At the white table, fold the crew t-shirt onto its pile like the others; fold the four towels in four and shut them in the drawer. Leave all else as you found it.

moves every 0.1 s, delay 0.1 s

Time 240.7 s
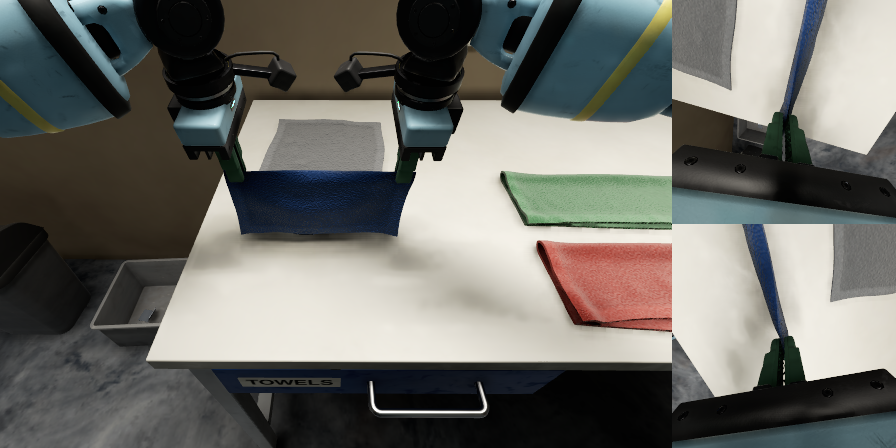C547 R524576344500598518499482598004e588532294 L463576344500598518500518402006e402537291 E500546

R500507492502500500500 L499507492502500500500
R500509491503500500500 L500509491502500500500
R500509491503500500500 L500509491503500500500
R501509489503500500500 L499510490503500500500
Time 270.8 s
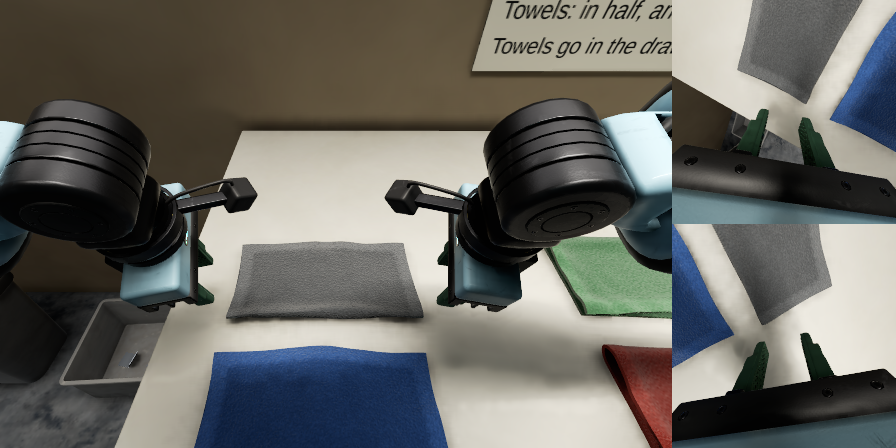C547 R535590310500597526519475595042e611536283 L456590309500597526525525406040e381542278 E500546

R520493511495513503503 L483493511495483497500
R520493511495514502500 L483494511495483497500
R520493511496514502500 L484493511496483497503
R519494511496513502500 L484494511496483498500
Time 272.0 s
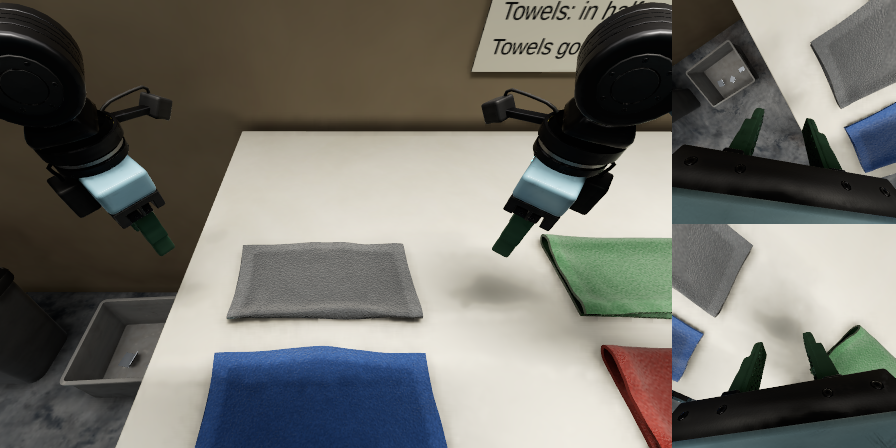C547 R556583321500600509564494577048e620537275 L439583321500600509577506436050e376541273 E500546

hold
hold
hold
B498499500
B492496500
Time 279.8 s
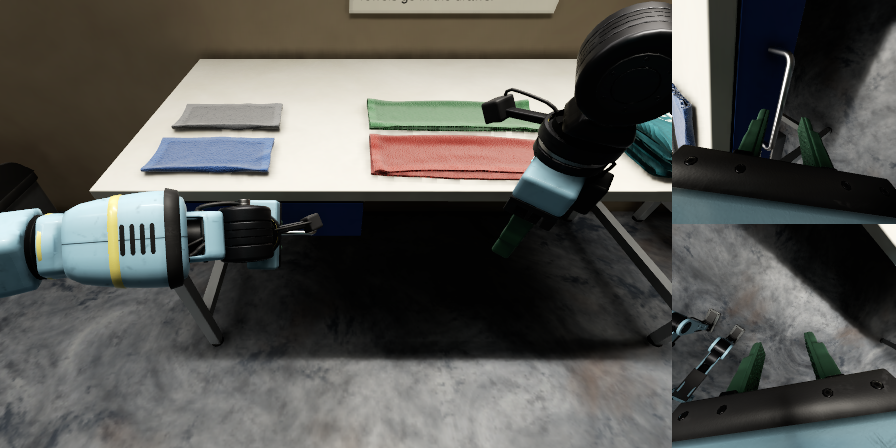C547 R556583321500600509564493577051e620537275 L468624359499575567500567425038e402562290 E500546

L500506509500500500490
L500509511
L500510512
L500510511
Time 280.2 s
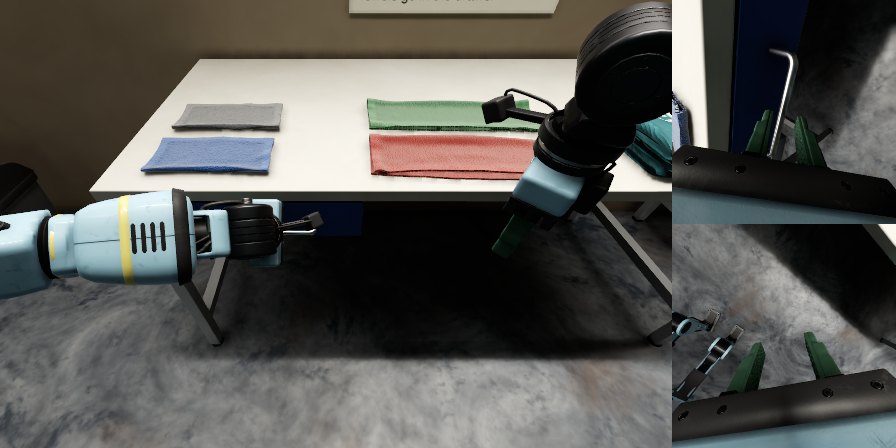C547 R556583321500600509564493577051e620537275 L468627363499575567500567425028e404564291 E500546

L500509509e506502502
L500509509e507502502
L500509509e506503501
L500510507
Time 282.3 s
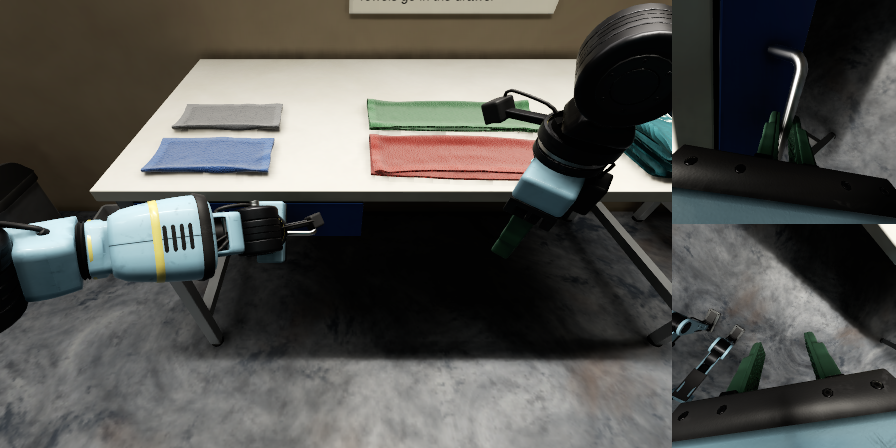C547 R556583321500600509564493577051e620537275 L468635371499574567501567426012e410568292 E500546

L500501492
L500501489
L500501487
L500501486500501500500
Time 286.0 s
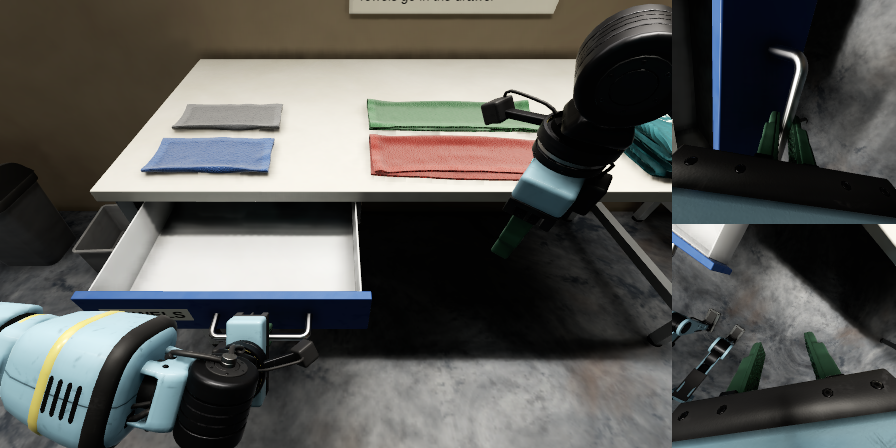C547 R556583321500600509564493577051e620537275 L469635313500574567501567426012e394576282 E500546

hold
hold
L500500499499501501510
hold
L500499499500500500513
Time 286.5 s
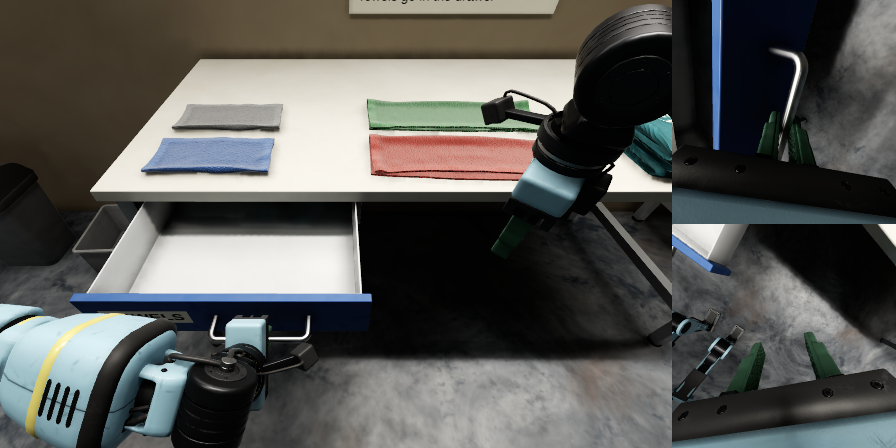C547 R556583321500600509564493577051e620537275 L469635312500574567501567426016e394576282 E500546

L500499500500500500500
L500498499500500500503
L500496498499500500500e500495503
L499494495498500500503
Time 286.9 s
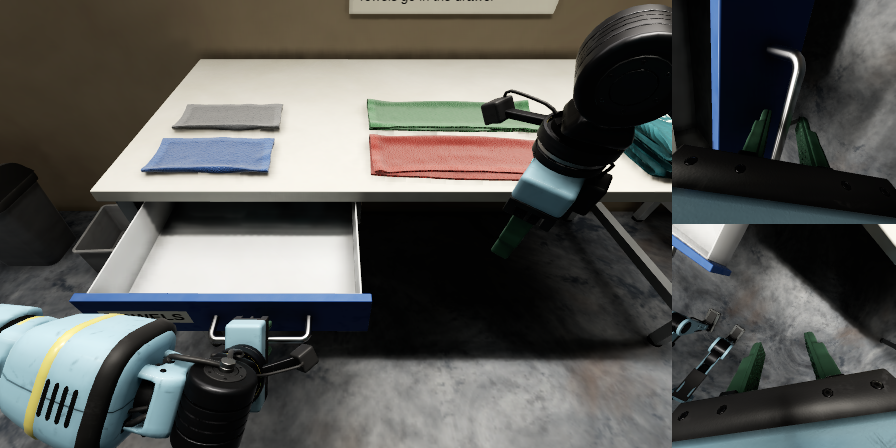C547 R556583321500600509564493577051e620537275 L469635311500574567501567426032e394576282 E500546

L500492493498500500500
L500489493497500500500
L500487492496500500500
L499486493496500500505
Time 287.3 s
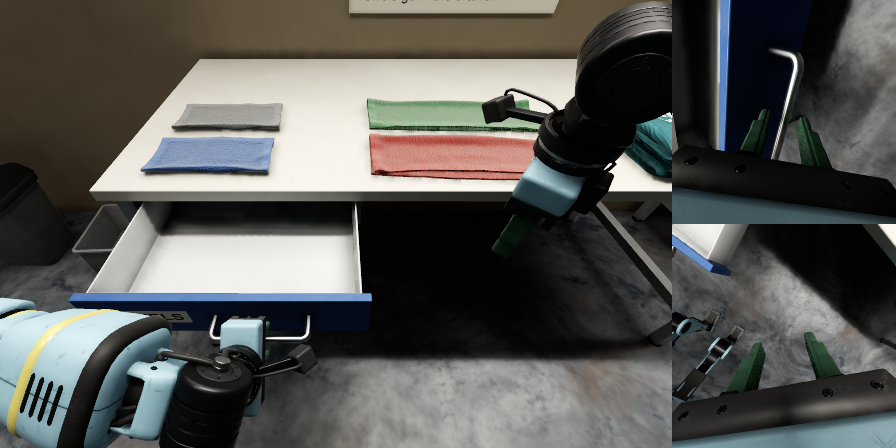C547 R556583321500600509564493577051e620537275 L469631309500577564501564423035e394573283 E500546

L500485494496500500500
L500483496495500500500
R501500501500501500500 L499481498495499500500
R501500501500502500500 L496479501495497498504
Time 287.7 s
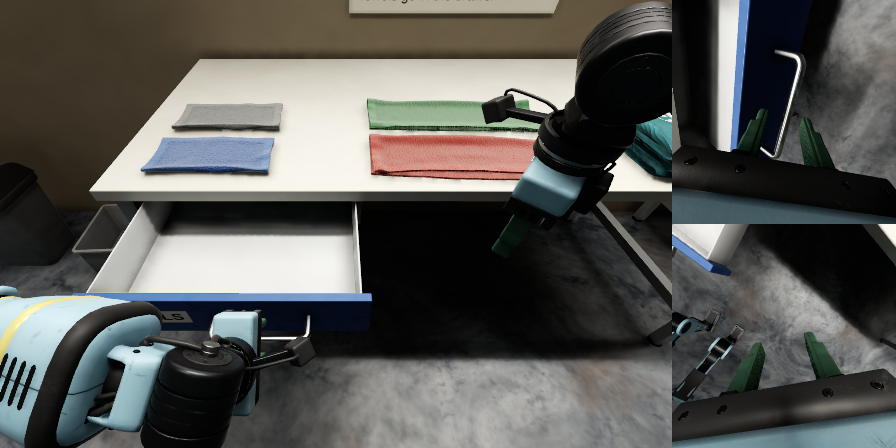C547 R556583321500600509564493577051e620537275 L469624306500581559501559419040e393569284 E500546

R502500502500503500500 L494476504494495497500e492482499
R503501503499504500500 L492474505493493496500e491480498
R504501504499505501500 L491471507493491495500e490479497
R505501505499506501500 L489471508492489494503e489482495
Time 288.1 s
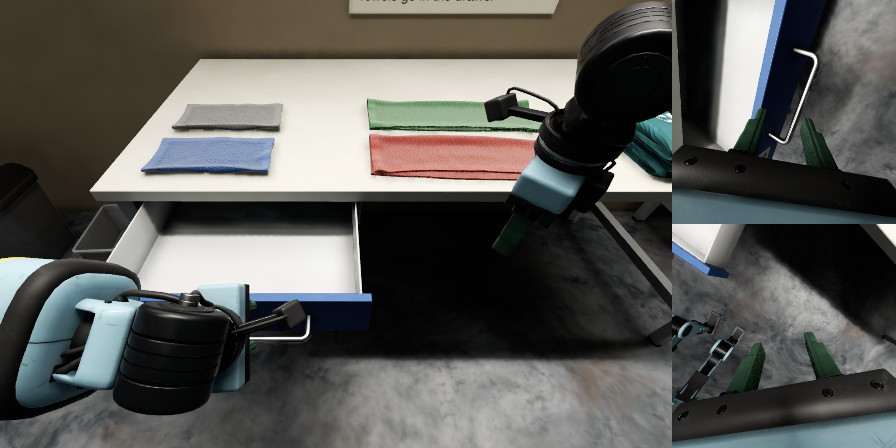C547 R557583322500600508567494574051e620537275 L466614307500586552509552415044e390562283 E500546

R506500506500508500500 L488471509492488494500
R506501506499509500500 L487474509492488494500
R507501507499509501500 L487477509493487495500
R507501507499510501500 L487481510493486495504
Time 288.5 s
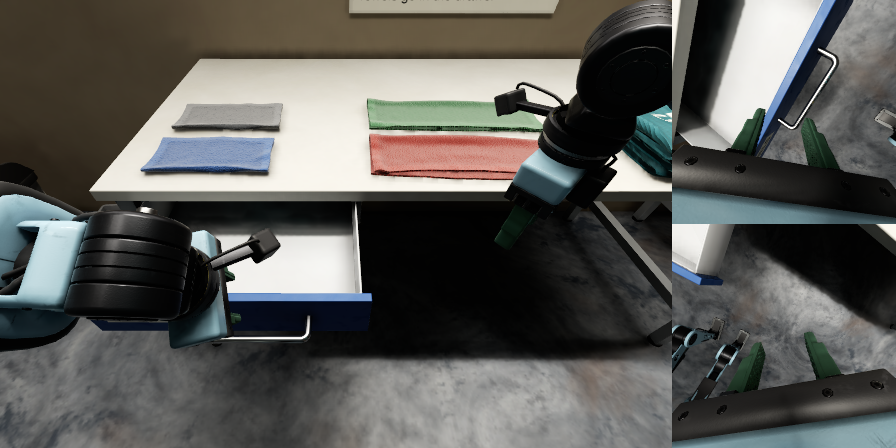C547 R560583324500600507575495566051e620538275 L461602311500591541528540413047e384555281 E500546

R508501508499511500500 L487484511493486495500
R508501508499511500500 L486488511493486495500
R507501508499511501500 L486491512494485495500
R508501508499511501503 L486492513494484495500
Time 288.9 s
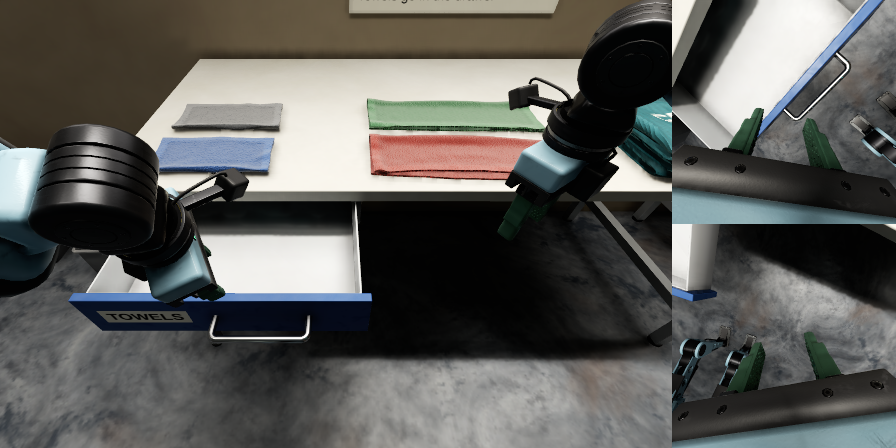C547 R563584328500600505585497553051e621538275 L455594315500595531549527417051e381552278 E500546

R508501508499510500500 L486493514494484496500
R507501507499510500500 L486494514495484496500
R506501507499510500500 L486495514495483496500
R507501507499509500500 L485495515495483497500e499495499
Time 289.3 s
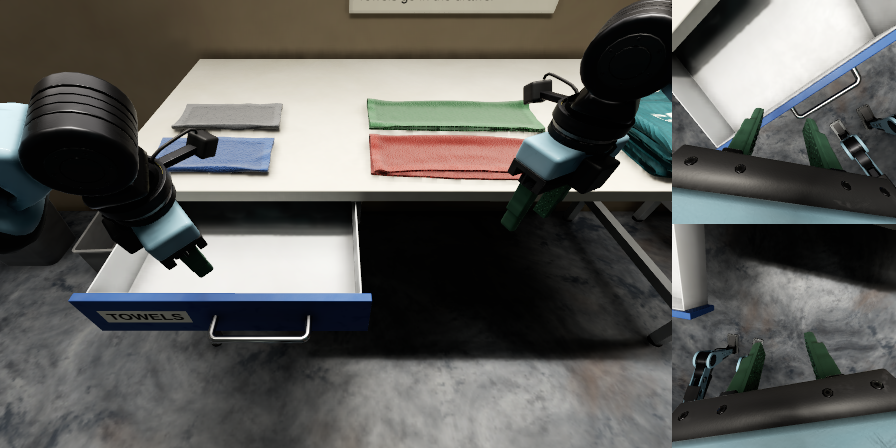C547 R566584331500600504592499539051e620539276 L449591321500597523569517430051e380551277 E500546

R507501506499509500500 L485495515495483497500e500494500
R506501506499509500500 L486495515495483497503
R506501506499508500500e500499501 L485496515495483498500
R506501507500508500500e499497501 L485495516496483498500
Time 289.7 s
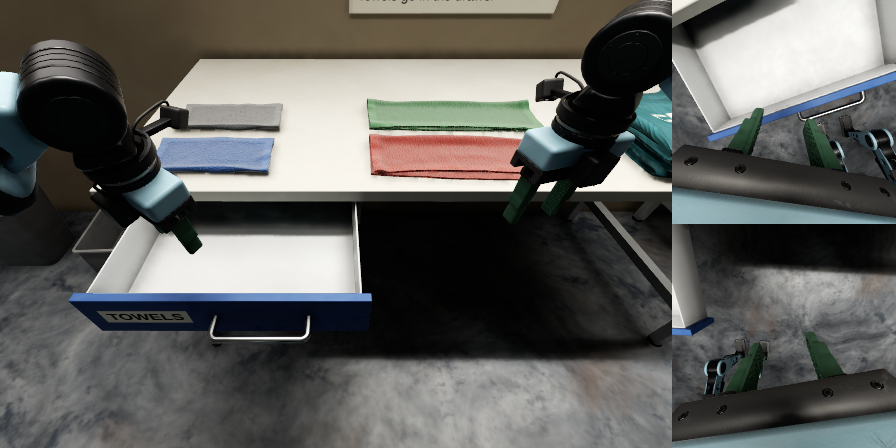C547 R569585334500600502597500526054e620539276 L443589327500599515586507449054e380550277 E500546

R506501506500508500500e500499501 L486496515496483498500
R506501506499508500500e499499502 L486496515495483499500
R506501506499508500500 L486497515495483499500
R505500506499508500500 L487497515496484499500
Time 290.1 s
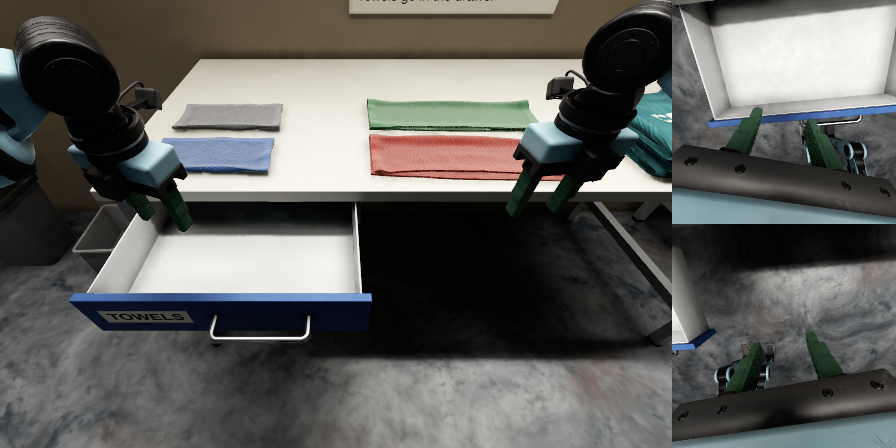C547 R572585337500600501599500514054e619539277 L436587334500600508596502472054e381549278 E500546

R504501504499507500500 L487497513496485500500
R504501504500506500500 L489497511497487500500
R504501503500505500500 L492498509498490500500
R503500502 L495499506498493500500
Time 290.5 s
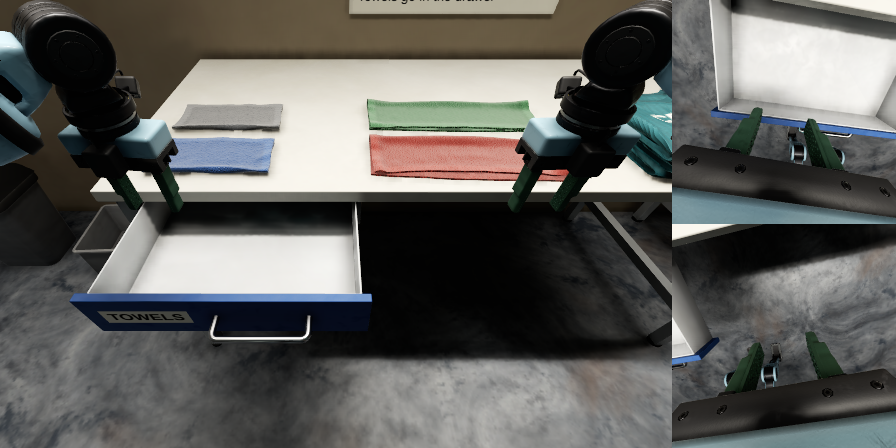C547 R574586339500600500600500503054e619539277 L431586339500600502600500495054e383548280 E500546

hold
L499500500
hold
L500500500
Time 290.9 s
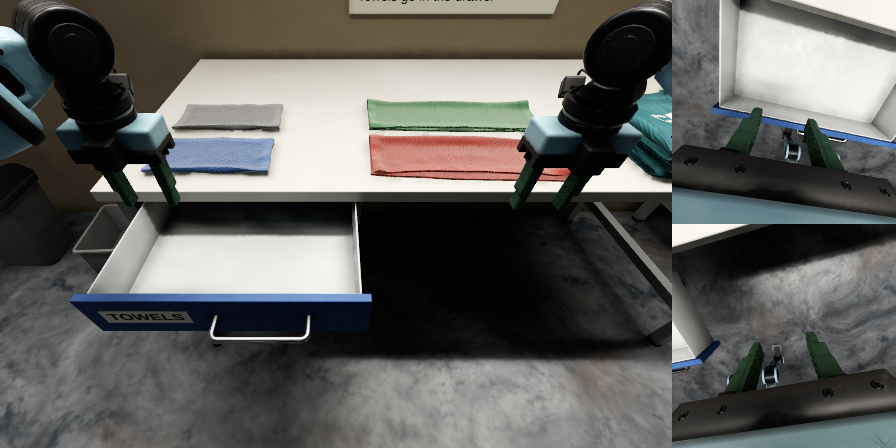C547 R574586339500600500600500501054e619539277 L429586341500600500600500501054e384548281 E500546

B503500500
B512500500
B525500500
B539500501
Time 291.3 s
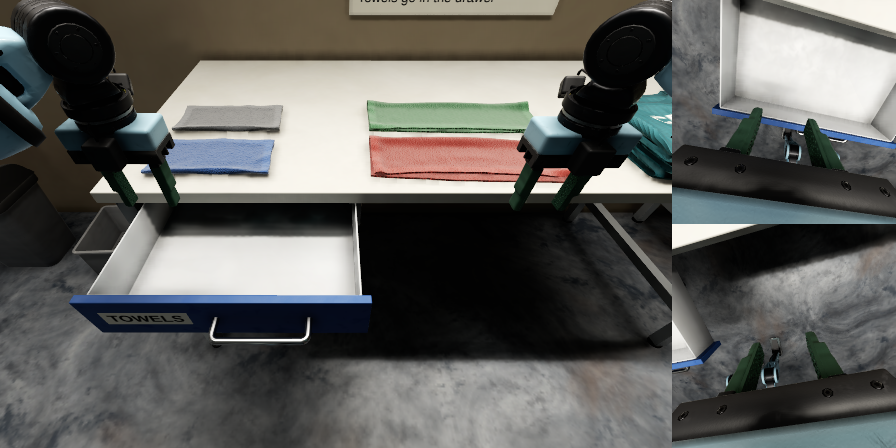C547 R574585340500600500600500501054e619539278 L429586341500600500600500501054e384548282 E500546

B549499501
B556499501
B562499501
B563499501
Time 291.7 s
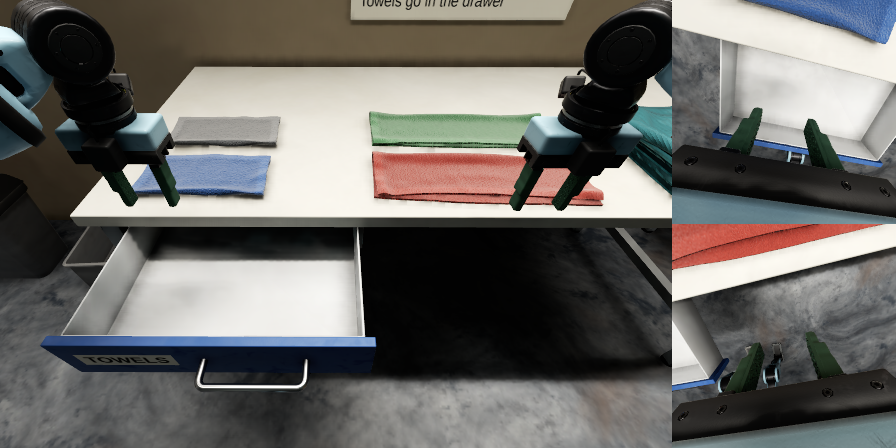C547 R574586339500600500600500501054e619539278 L429586341500600500600500501054e384548281 E500546

B561499501
B557499501
B550500501
B540500501
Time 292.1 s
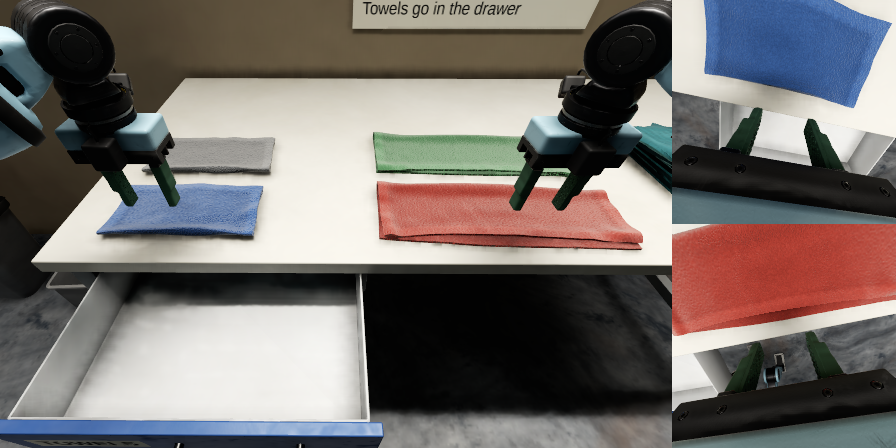C547 R574586339500600500600500501054e619539277 L429586341500600500600500501054e384548281 E500546

B529500501
B516499500
hold
hold
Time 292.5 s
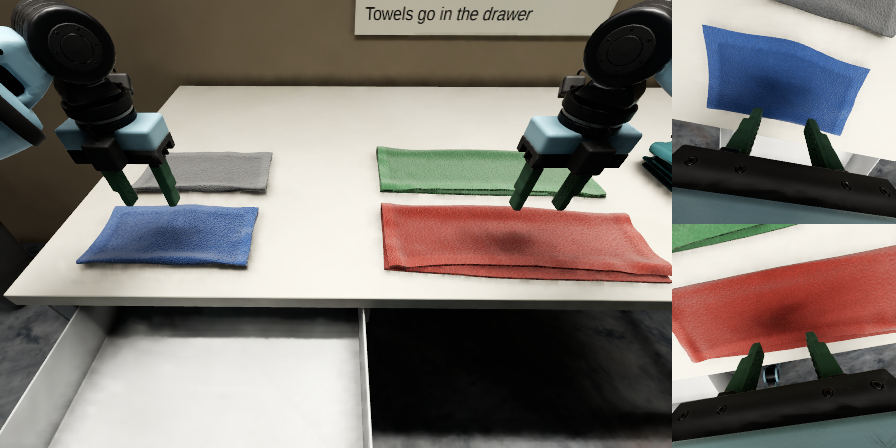C547 R574586339500600500600500501054e619539276 L429586341500600499600500501054e384548280 E500546

hold
hold
hold
hold
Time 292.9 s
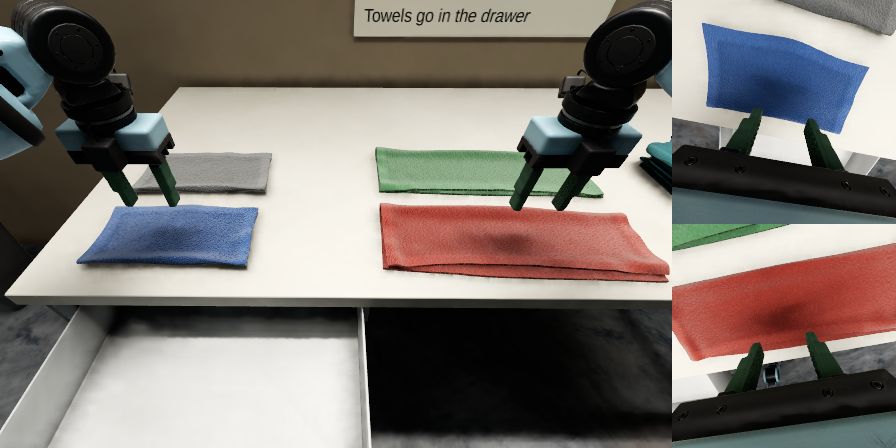C547 R574586339500600500600500501054e619539277 L429586341500600500600500501054e384548281 E500546

hold
R500506502500501500500 L500506502
R501513504500502500500 L499513505
R502519505500502500500 L499519507
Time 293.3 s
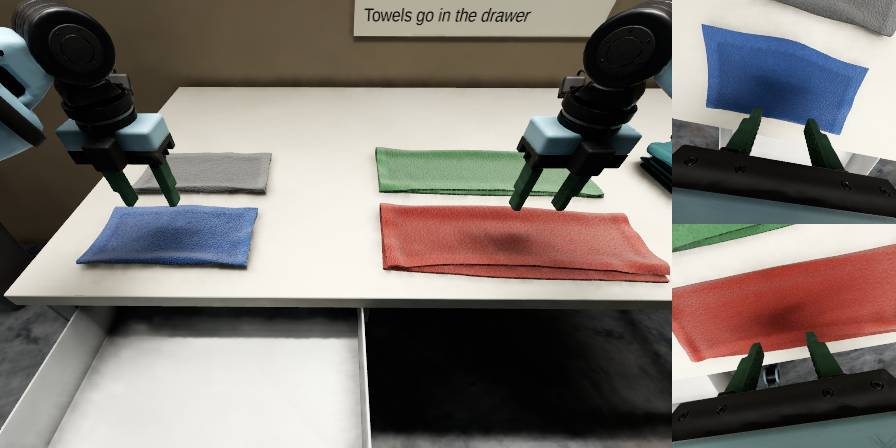C547 R574587340500600500600500501054e618539278 L429587341500600500600500501054e384549281 E500546

R502522506500502500500 L498521508
R502524507500503500500 L499522508500501500500
R502524507500503500500 L499523508
R501522505500502500500 L499522506
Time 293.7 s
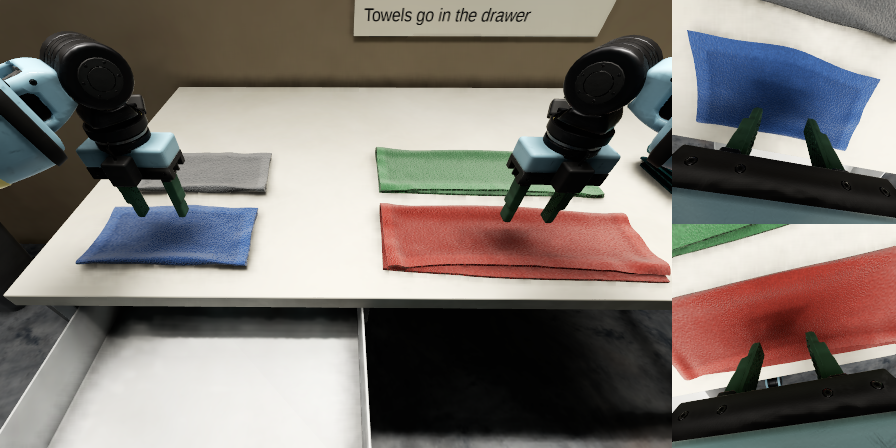C547 R575596342500600500600500497054e618543279 L429596344500600499600500500054e386553282 E500546

R501519503 L499519504
R501515501 L499515502501500500500
R500513500 L500514500
R500511500e500501500 L500512500
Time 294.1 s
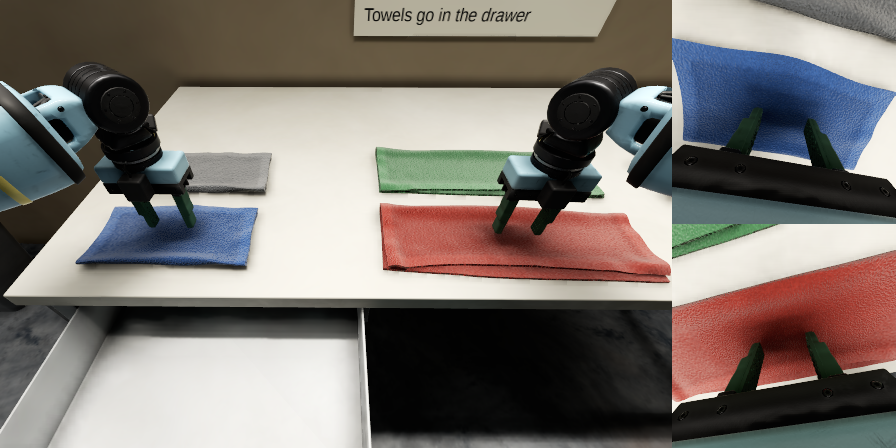C547 R576604344500600500600500495054e617547279 L428604346500600500600500500054e387556282 E500546

R500510500 L500511500
R500508500 L500508500
R500507500 L500506500
hold
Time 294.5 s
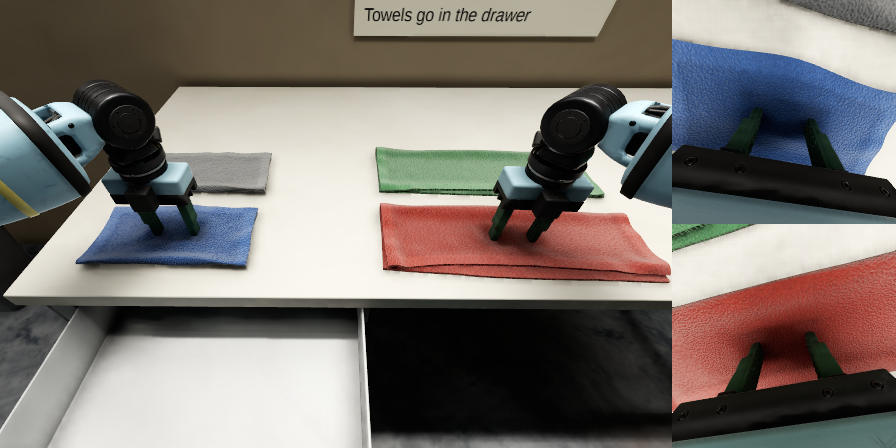C547 R576608344500600500600500495054e617548279 L428608346500600500600500500054e386558282 E500546

L500504500
hold
hold
R500504500500501500490 L500503500499500500490
R500504500500501500490 L500503500499500500490
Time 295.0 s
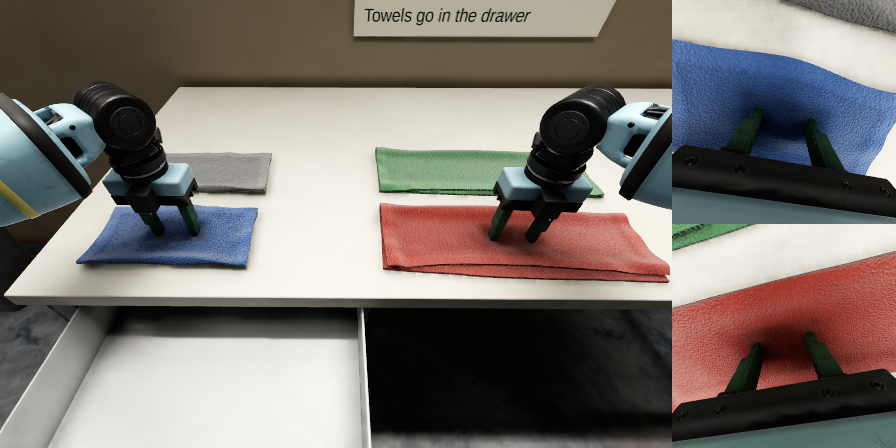C547 R576608344500600500600500495053e617548280 L428609347500600501600500500053e386559282 E500546

hold
R500504500499500500503 L500504500500500500503
R500504500499500500495 L500504500500500500495
hold
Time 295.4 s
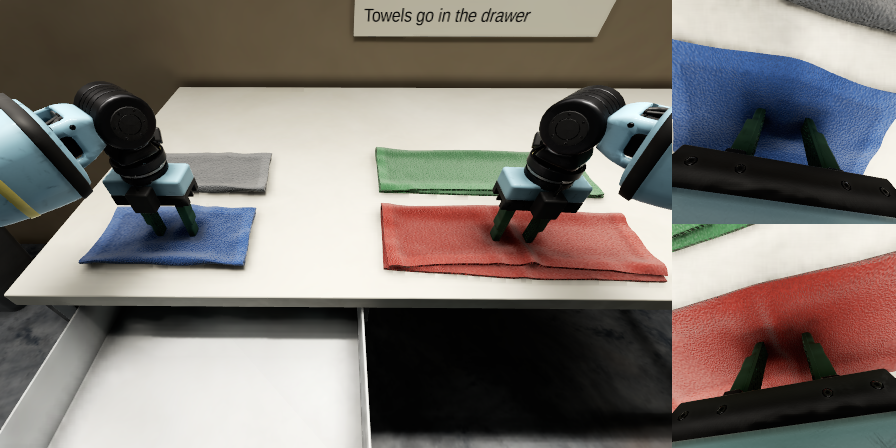C547 R576608344500600500600500494047e617548280 L428609347500600501600500500046e387559282 E500546

hold
hold
R501504500500500500492 L500503500499500500492
hold
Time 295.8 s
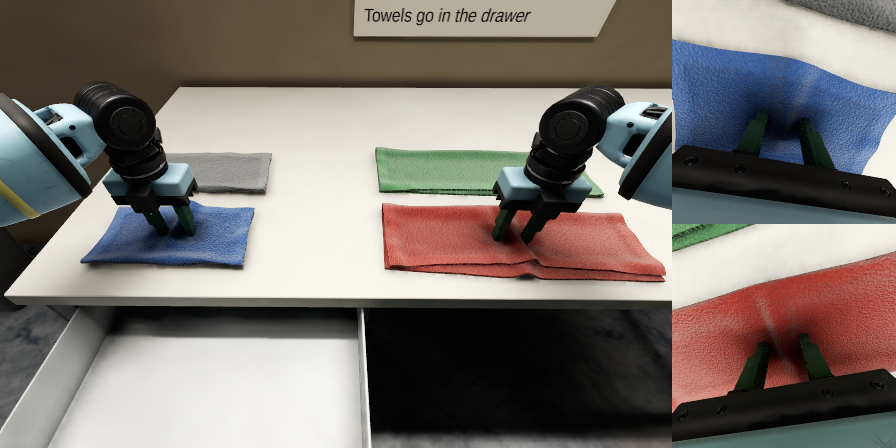C547 R576608344500600500600500494033e617548280 L428609347500600500600500500033e386559282 E500546

hold
hold
R500504500499500500493 L500504500500500500494
hold
hold
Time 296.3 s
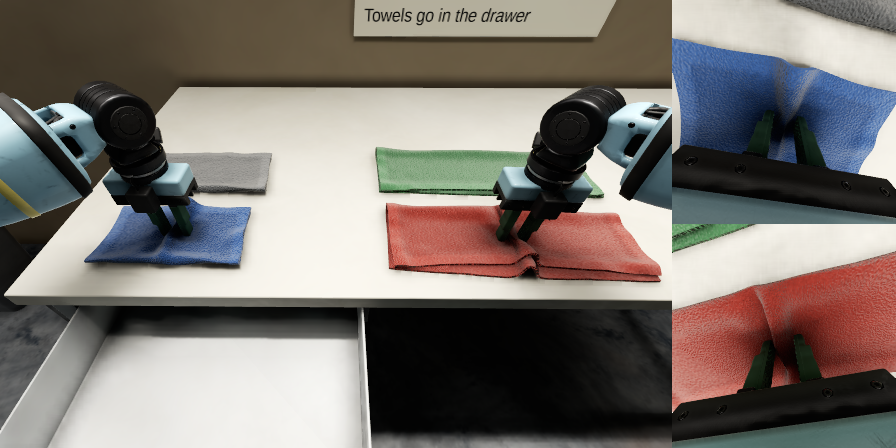C547 R576608344500600500600501494025e617548280 L428609347500600500600500500026e387559282 E500546

R501504500500500500493 L500503500500500500492
hold
hold
R500504500499500499492 L500504500499500500492
